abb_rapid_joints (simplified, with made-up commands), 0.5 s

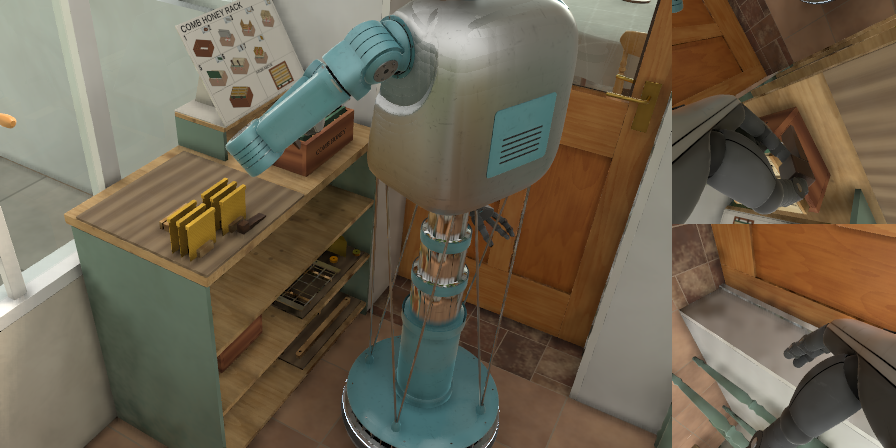R joints 30 13 -122 44 -109 76 -69, 60 -292 655, -85 -6 -52, 23 -93 -27, 96, tips 15 -12 123, 21 106 124, 4 106 125. L joints 27 47 -52 134 -158 82 114, 400 204 1002, 79 35 -51, 14 70 70, 10, tips 15 -30 124, 15 -64 125, 6 -45 63. Torso joints 432. Base. Camera -938 1025 1822, 66 -48 -58, -57 -82 3
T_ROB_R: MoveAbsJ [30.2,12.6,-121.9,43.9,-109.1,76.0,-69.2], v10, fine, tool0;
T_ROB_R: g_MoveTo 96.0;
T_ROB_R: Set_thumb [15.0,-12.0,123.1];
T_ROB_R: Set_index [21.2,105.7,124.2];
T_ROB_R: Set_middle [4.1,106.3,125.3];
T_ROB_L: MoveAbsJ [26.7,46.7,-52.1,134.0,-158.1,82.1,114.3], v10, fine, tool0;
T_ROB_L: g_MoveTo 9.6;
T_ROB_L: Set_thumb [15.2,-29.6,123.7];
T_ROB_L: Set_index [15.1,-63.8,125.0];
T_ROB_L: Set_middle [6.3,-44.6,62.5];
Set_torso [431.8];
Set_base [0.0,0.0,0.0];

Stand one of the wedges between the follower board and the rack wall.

T_ROB_R: MoveAbsJ [30.1,12.6,-121.9,43.8,-109.1,76.0,-69.3], v10, fine, tool0;
T_ROB_L: MoveAbsJ [57.3,32.1,-87.9,123.4,-164.0,89.6,121.3], v300, fine, tool0;
T_ROB_L: g_MoveTo 0.0;
T_ROB_L: Set_thumb [16.5,-41.5,120.2];
T_ROB_L: Set_index [17.3,-52.6,121.8];
T_ROB_L: Set_middle [6.3,-44.7,62.5];
Set_base [-0.2,0.1,0.0];
